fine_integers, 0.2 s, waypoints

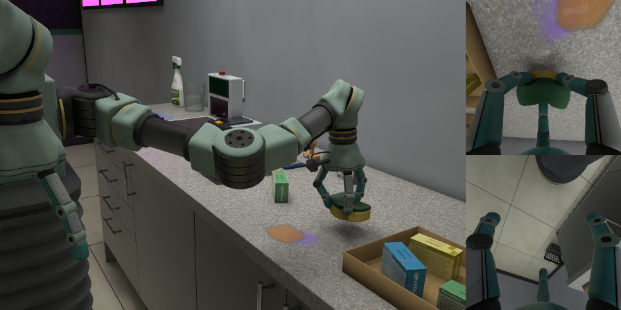R 451 40 1126, 0 0 -100, 0 100 0, 142, tips 0 -82 147, 71 41 147, -71 41 147. L 344 688 981, 4 7 -100, -86 -51 -7, 51, tips 0 33 146, 28 -14 146, -31 -18 147. Camera 1017 1 1391, -82 48 -30, 51 86 0
45107,3987,112590,2,-31386,31,14210,0,-8181,14669,7068,4080,14675,-7068,4079,14675,34429,68832,98060,-26581,15179,-74,5102,0,3321,14647,2792,-1438,14642,-3105,-1804,14688

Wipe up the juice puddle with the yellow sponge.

45096,4017,112601,3,-31406,9,14210,0,-8180,14669,7068,4080,14675,-7068,4079,14675,30816,63066,96746,-26927,15374,-50,3496,0,2783,14489,2020,-1153,14386,-2199,-1270,14442
